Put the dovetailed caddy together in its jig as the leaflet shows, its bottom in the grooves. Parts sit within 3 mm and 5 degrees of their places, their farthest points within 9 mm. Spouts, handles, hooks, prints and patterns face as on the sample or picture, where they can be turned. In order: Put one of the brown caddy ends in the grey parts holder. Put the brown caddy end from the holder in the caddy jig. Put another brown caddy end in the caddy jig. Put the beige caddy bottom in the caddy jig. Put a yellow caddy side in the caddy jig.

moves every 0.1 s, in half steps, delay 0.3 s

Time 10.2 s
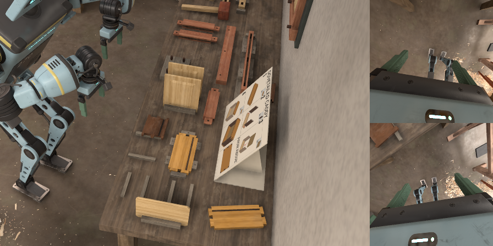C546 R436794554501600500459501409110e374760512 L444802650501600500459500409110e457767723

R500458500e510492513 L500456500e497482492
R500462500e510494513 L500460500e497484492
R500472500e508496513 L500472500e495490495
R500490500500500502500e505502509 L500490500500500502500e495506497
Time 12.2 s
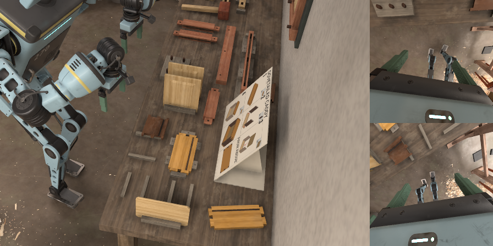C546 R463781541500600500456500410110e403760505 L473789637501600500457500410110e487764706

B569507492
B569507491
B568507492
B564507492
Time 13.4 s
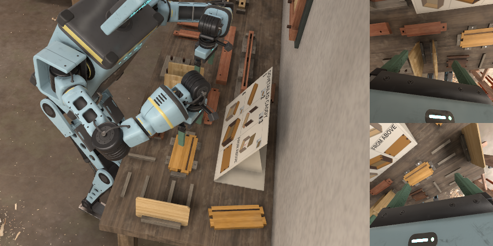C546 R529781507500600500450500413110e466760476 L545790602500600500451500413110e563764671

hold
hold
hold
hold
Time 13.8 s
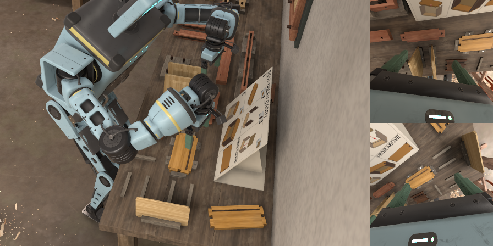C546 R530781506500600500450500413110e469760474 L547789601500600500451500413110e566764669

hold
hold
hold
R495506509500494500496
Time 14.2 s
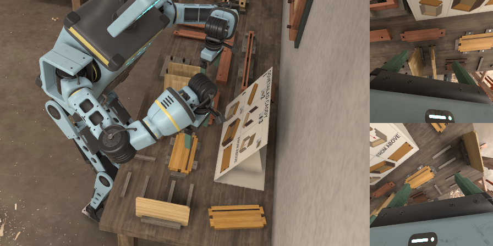C546 R530781506500600500450500413110e469760474 L547789601501600500451500413110e566764669

R490512517498486500500e495494497
R486520528496476501500e495488497
R481524537496470503500e495484497
R478530543496464503500e494478497
R476532546496462503500e494474497
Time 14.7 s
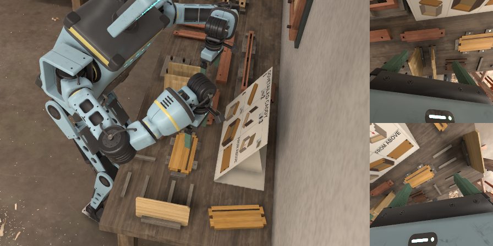C546 R529783508500600499456499410106e468759473 L547790601501600500451500413110e566764669

R474532546496462503500e498470500
R474532548496462503500e503470504
R476530548496462503500e507472507
R476532548497462505500e516490512
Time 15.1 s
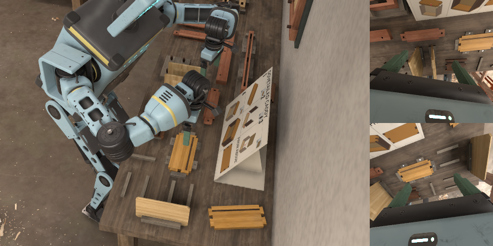C546 R523790519499600495485495401106e467753473 L547790601500600500451500413110e566764669

R476532546497462505500
R476532546497464505500
R476532546497464505500
R476532548497462505500
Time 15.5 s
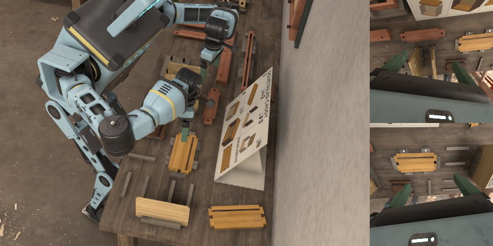C546 R519796528498600492510492401106e470751475 L547789601501600500451500413110e566764669

R474532548499462504500
R476532548497462505500
R476532546497462506500
R476532546497462506500
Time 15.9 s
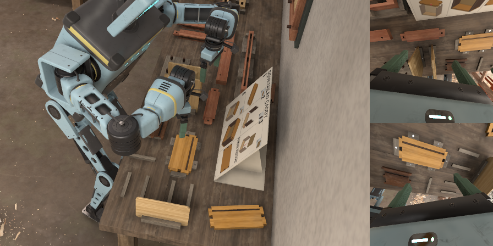C546 R514803538498599489538491408106e475754479 L547789601501600500451500413110e566764669

R476530546497464506500
R474532548497464506500e533510532
R476532548497462506500
R476532548497462506500
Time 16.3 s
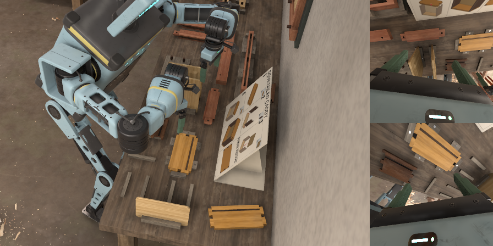C546 R508810548497599486562490422106e482758485 L547789601501600500451500413110e566764669

R476530546497464508500
R474532546497464508500
R476532548497464508500
R476532548497462508500
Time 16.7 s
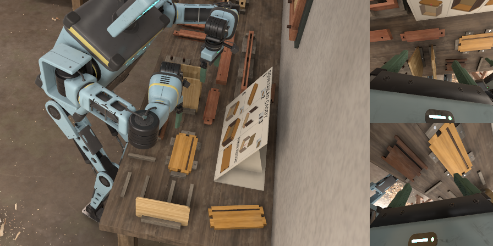C546 R502818559496598482584493446106e489761494 L547789601501600500451500413110e566764669

R478528543499464508500
R479526539499468508500
R484522530499476506500
R489516522499484504500
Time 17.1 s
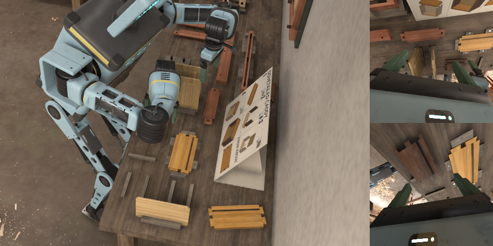C546 R497825569496598479596498470106e495765504 L547789601501600500451500413110e566764669

R493506511
R498502502500498500500
hold
hold
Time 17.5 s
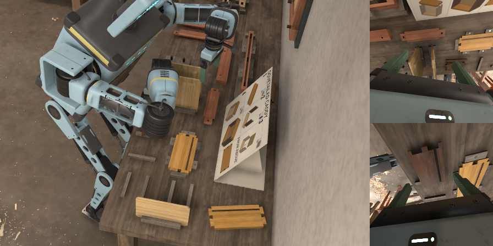C546 R495828574495597477599501483106e498768510 L547789601501600500451500413110e566764669

R500516498
R499534496
R499550494498502500500
R501554492
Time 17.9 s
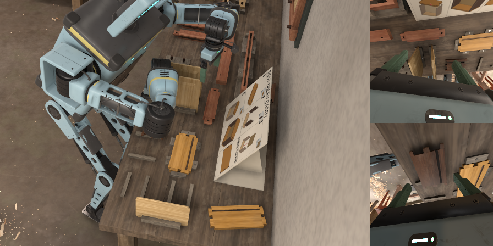C546 R495829574495597477599501483106e498768510 L547789601501600500451500413110e566764669

R501546494
R500534498
R500524500
R500520500
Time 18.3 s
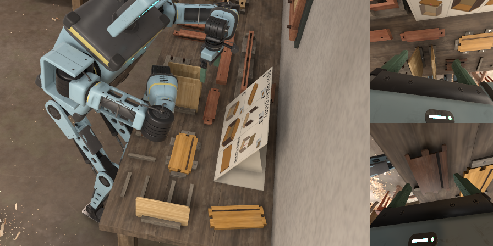C546 R495840572495597476598501482106e497774510 L547789601501600500451500413110e566764669

hold
hold
R500500500
R500500500500500500460
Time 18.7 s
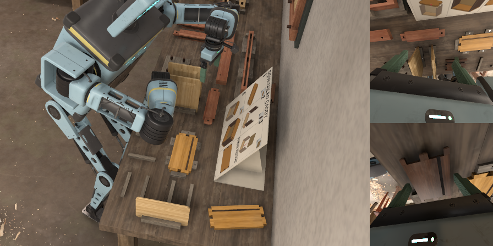C546 R495844572495597476598501482106e496776510 L547789601501600500451500413110e566764669

R500500500500500500460
R500500500500500500460
R500500500500500500460
R500500500500500500490
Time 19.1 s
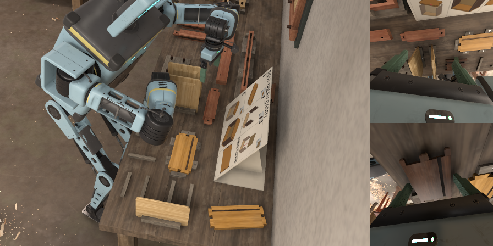C546 R495844572495597476598501482089e496776510 L547789601501600500451500413110e566764669

R500500500500500500490
R500500500500500500490
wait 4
R500480500e504482499
R501460496
R503440479
R504432455
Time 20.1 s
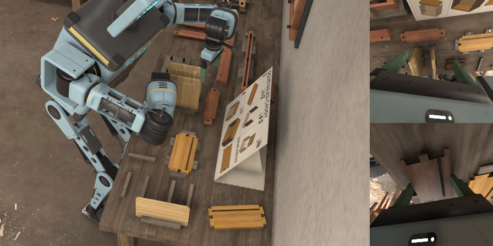C546 R495841572495597476598501482089e497775510 L547789601501600500451500413110e566764669

R509434430502500500500
R516446411
R523456402502500500500
R529460399502500500500
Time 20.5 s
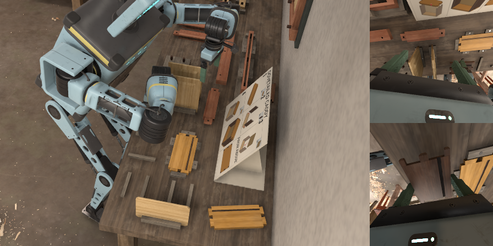C546 R496828561496597478598501483089e493766500 L547789601501600500451500413110e566764669

R537470400502500500500
R545480401502500500500
R549492400504500499500
R551500400e444490459
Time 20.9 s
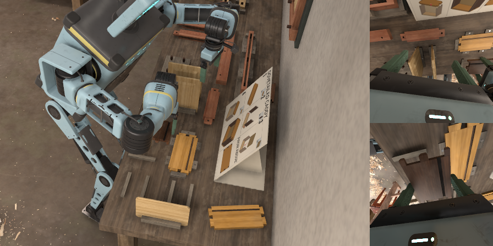C546 R503820540496598480598501483089e479759482 L547789601501600500451500413110e566764669

R549512402502500498500e451496466
R548520405504498497500e456506472
R542534406e461516477
R535542404504500497500e463518481
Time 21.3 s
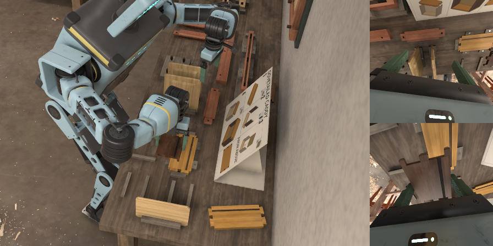C546 R513821521496598482598501483089e466757472 L547789601501600500451500413110e566764669

R528548409504500497500
R521550420504500497500
R516538441
R509526462
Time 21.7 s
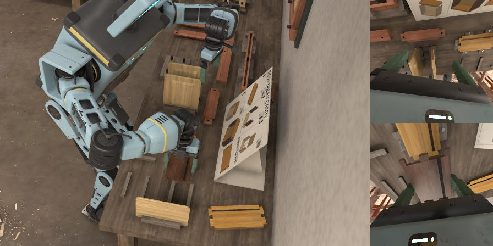C546 R520829501497599486599501483089e458761468 L547790601501600500451500413110e566764669

R504514481500500500500
hold
hold
hold
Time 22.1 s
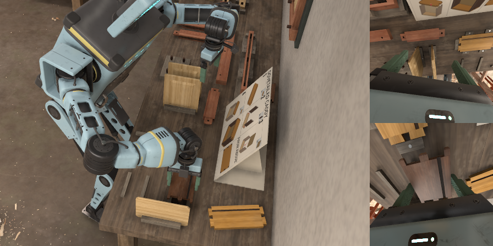C546 R523835491498599487599500483089e456764467 L547789601501600500451500413110e566764669

hold
hold
R500498502
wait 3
R500512500
R500526500
R500532500
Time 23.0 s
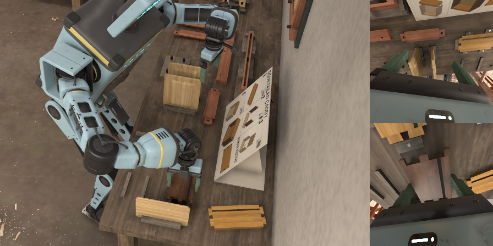C546 R523835492498599487599500483089e456764467 L547789601501600500451500413110e566764669

R500528500
R500522500
R500514500
hold
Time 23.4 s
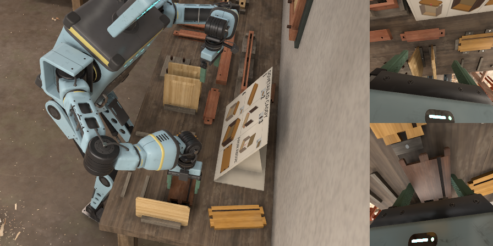C546 R523840492498599487599500483089e457767468 L547789601501600500451500413110e566764669

hold
R498504500500500500517
hold
hold
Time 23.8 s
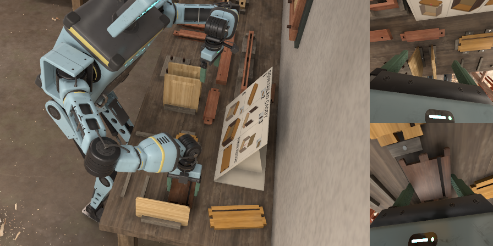C546 R523843492498599487599500483089e457768468 L547789601501600500451500413110e566764669

R500500500
hold
hold
R500484500
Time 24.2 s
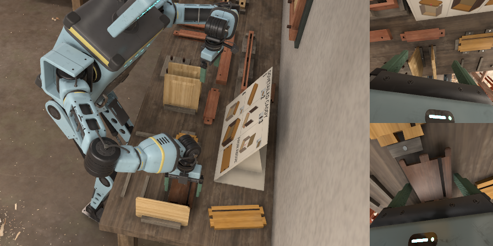C546 R523843492498599487599500483106e457768468 L547789601501600500451500413110e566764669

R500468500498500500500
R503458506492500501500e508472501
R504458514482500502500
R505466522474500504500
R505476525469500506500
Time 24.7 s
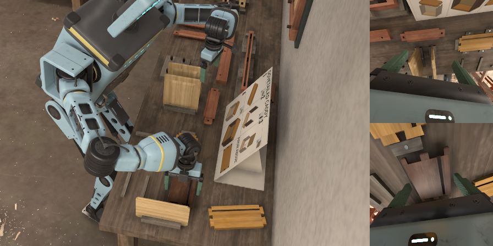C546 R523838492497599485599500483106e457765468 L547789601501600500451500413110e566764669

R506480527467500507500
R506480527467500507500
R505482525469500506500
R505484522472500504500
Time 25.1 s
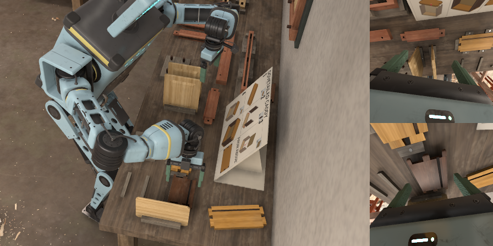C546 R524832497494594467599500483106e467761473 L547789601501600500451500413110e566764669

R504486518480500503500e536484529
R502492512486500504500e528480525
R501496504e514486512
R500498500498500500500
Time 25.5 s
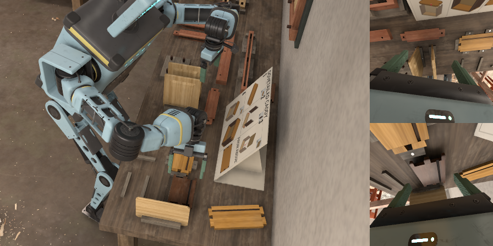C546 R525828502491584447599500483106e477759481 L547789601501600500451500413110e566764669

hold
hold
R499516496
R499532490
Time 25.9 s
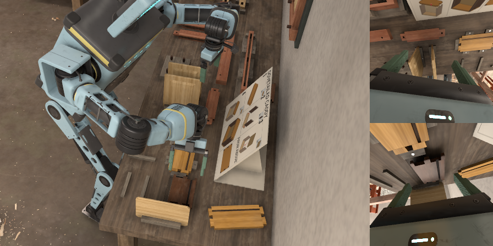C546 R525828503490582443599500483106e479757482 L547789601501600500451500413110e566764669

R496546486500500502500
R496548486
R498542488
R499530494
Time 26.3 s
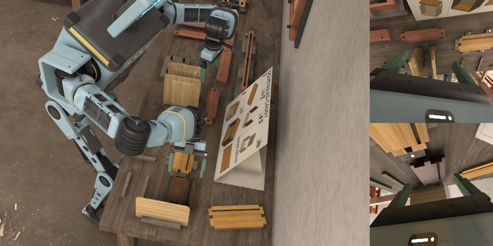C546 R525832501490582443599500483106e479761482 L547789601501600500451500413110e566764669

R500522498
R500518500
R500510500
hold
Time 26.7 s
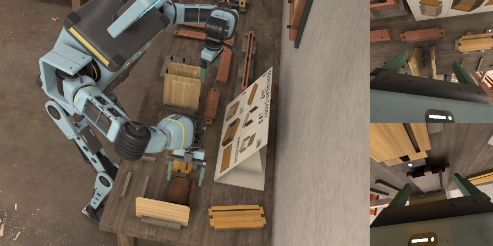C546 R524840499489582443599501483106e479765482 L547789601501600500451500413110e566764669

hold
R500500500500500500460
R500500500500500500460
R500500500500500500460
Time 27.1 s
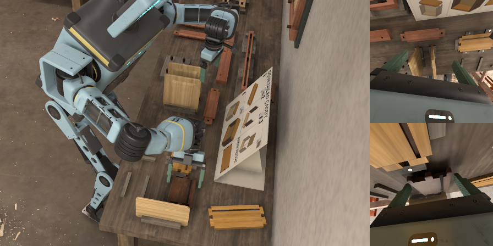C546 R524842499489582443599501483106e479766482 L547789601501600500451500413110e566764669

R500500500502500500460
R500500500502500500490
R500502500500500500490
R500502500500500500490
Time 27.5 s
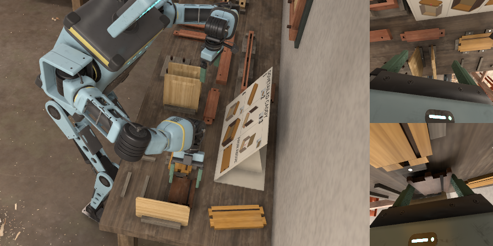C546 R524842499489582444599501483089e479766482 L547789601501600500451500413110e566764669

hold
hold
hold
hold
hold
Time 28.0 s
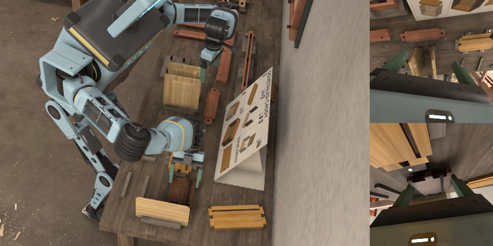C546 R524842499489582443599501483089e479766482 L547789601501600500451500413110e566765669

hold
hold
R500502498
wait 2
R500484500 L512508500498494500460e496492515
R500462502502500500500 L526518500496486501460
R502434512508500499500 L545530504492478503460
R501422524518502498500 L555538507488472504460
R503420538527502494500e477456479 L562534510488466504460
R503426550533500493500 L560526512486464504464
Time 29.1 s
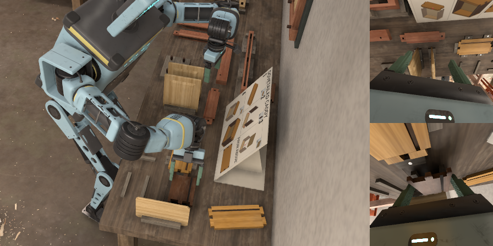C546 R524834500490583446599501483089e477761481 L552793601500600497460497409077e565765674

R504432556538500495500 L555514519486464504500
R504438556538500495500 L548502526487464506500
R504446556539500493500 L541494533487464508500
R504452556537500493500 L537488537487466508500
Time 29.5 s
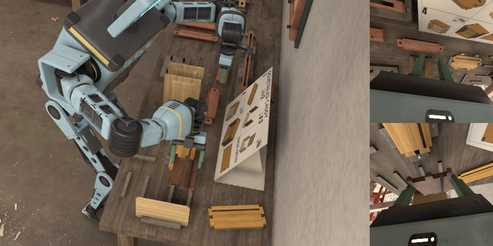C546 R525816512494595471599501483089e473754477 L566799605498599486488486402027e561769684

R503460554538500495500 L534484540487466510500
R504466556540500495500 L532482544487466510500
R504474556539500493500e485508490 L531480546485466512500
R504480556537500493500 L529480549485466512500
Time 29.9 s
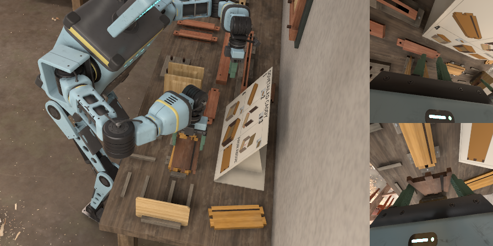C546 R525808522498600495599501483089e469753474 L572797612497597477511478403027e556768695

R504486556537500493500 L529482551488466514500
R504492556540502495500 L529486551488468514500
R506498556539502493500 L531490552486468516500
R504504556537500493500 L531496552486468516500
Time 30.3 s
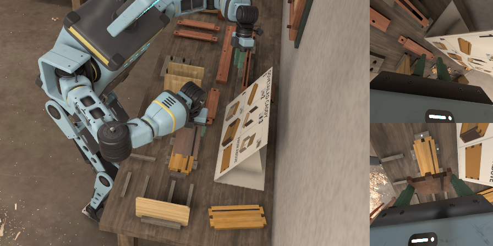C546 R526803534503597523599500484089e466757472 L579792623495594466537470412027e548764706

R504514556539500493500 L536504554486468518500
R501522554539500493500 L538512553486468518500
R503530552539500493500e484556500 L542522553486470518500
R503532554537500493500 L545532552487470520500
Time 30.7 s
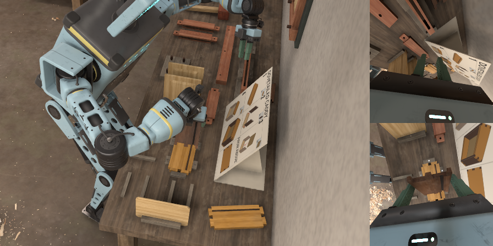C546 R527804548509584553599500483089e463766471 L587792635493588454563468429027e540761714

R503532552535500493500 L549544550487470520500
R503530548533500493500 L553556549487472522500
R503524534526500496500 L557566545489474522500
R501518522518500498500 L560576540489476522500
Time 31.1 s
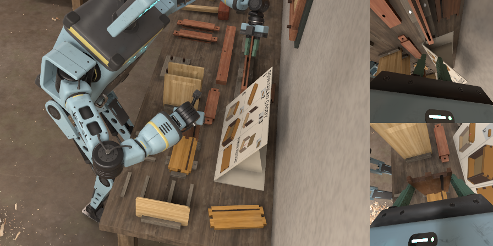C546 R528811559513567573599500483089e460779472 L596799646492582443581472449027e536760718

R500508512 L561584536489476520500e528530472
L559586534491478519500
R500498500500500500500 L557580531490480517500
L552576527492482515500
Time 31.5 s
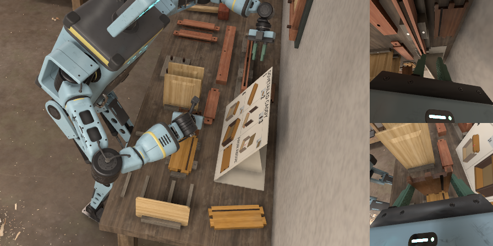C546 R528814563514558580599500483089e458787474 L609816655491575434593483467027e540766714

L541558521493486511500
L526538511497492508500
L511520505
L504506501
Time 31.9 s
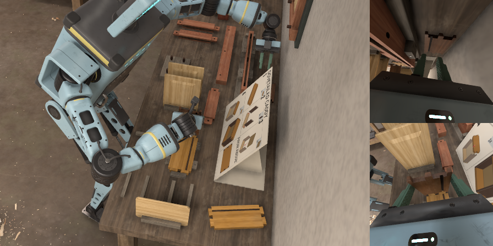C546 R528814563514558580599500483089e458787474 L618829660491570429597490478027e548775703

hold
hold
R500508500
R500516500
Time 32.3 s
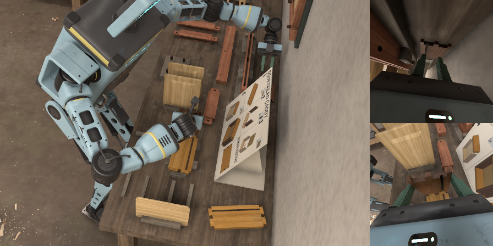C546 R528814563514558580599500483089e458787474 L620831661490569429597492479027e550777700

R500518502502502500500
R502514502
R502510500
hold
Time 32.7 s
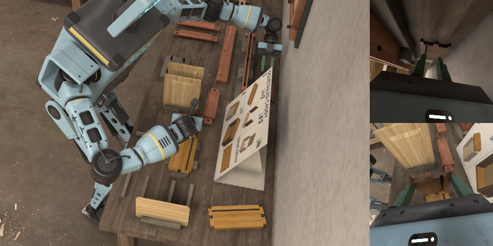C546 R528817563514558580598500483089e458789474 L620831661490570429597492479027e550777700

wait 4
R500498500
hold
R500498500
hold
hold
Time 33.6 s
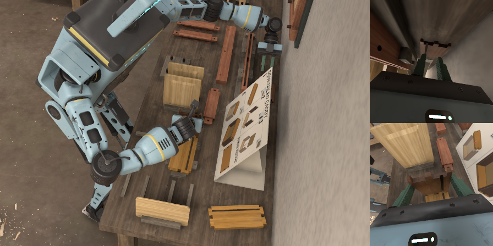C546 R528818563515557581598500482089e458790475 L620831661490570429597492479027e550777700

hold
R500500498
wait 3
R500506500
R500510500
R500514500
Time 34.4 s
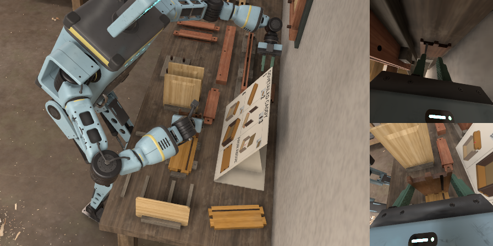C546 R528818563515557581598500482089e458790474 L620831660490570429597492479027e550777700

R500516500
R498522500
R498528500498500500500
R498534500e498506502
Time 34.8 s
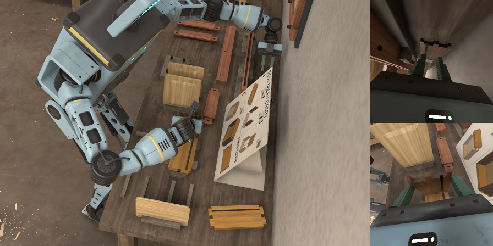C546 R528820563515557581598500482089e457791475 L620831661490570429597492479027e550777700

R500536500
R500534500
hold
hold
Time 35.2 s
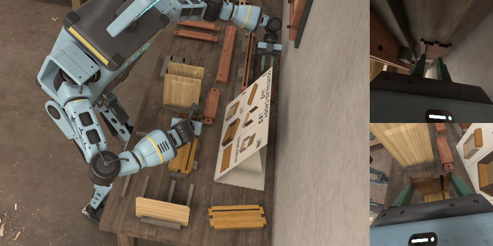C546 R528822563515556582598499482089e457792475 L620831661490569429597492479027e550777700

R498520498498500500500
R497514496502500500500
R497510494504500499500
R497506494506498499500
R499504496
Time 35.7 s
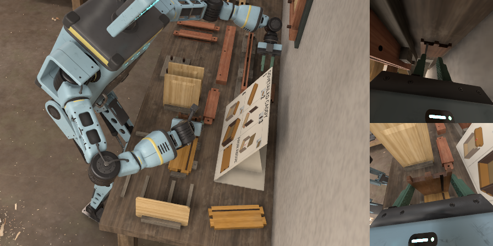C546 R528822563515554583598500482089e456793475 L620831661490569429597492479027e550777700

R500504498500500500515 L500500500
R500504500498500500500
hold
hold
